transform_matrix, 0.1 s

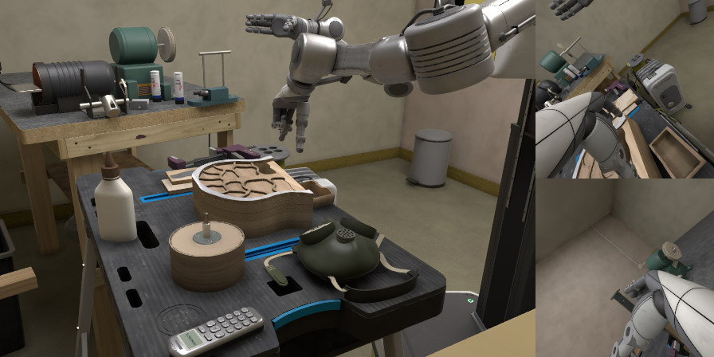R 624 -241 405, 49 87 1, 87 -49 11, 104, tips 9 -10 133, 25 112 135, 7 113 135, -11 113 131. L 562 97 152, 4 7 -100, -38 92 5, 74, tips 9 10 133, 16 -112 134, 7 -47 80, -11 -44 71. Camera 604 1146 458, 1 -93 -36, -100 -2 0
right matrix: -0.097 0.868 0.488 0.624 0.045 -0.486 0.873 -0.241 0.994 0.107 0.008 0.405; gripper: 0.104; thumb: 0.009 -0.010 0.133; index: 0.025 0.112 0.135; middle: 0.007 0.113 0.135; ring: -0.011 0.113 0.131
left matrix: -0.924 -0.379 0.040 0.562 -0.376 0.924 0.070 0.097 -0.064 0.049 -0.997 0.152; gripper: 0.074; thumb: 0.009 0.010 0.133; index: 0.016 -0.112 0.134; middle: 0.007 -0.047 0.080; ring: -0.011 -0.044 0.071

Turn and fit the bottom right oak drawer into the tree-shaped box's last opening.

right matrix: -0.097 0.867 0.489 0.624 0.046 -0.487 0.872 -0.241 0.994 0.108 0.007 0.405
left matrix: -0.889 -0.418 0.185 0.536 -0.400 0.908 0.127 0.091 -0.221 0.039 -0.975 0.143; gripper: 0.073; index: 0.016 -0.112 0.135; ring: -0.011 -0.043 0.070
